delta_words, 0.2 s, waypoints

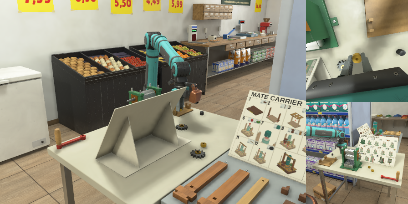R 151 505 1410, 0 100 0, 64 0 77, 25. Base. Camera 1401, 0 31 95, 100 0 0

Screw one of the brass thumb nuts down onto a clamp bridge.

R left 30 up 110 ccw 46 close 25 B500501500
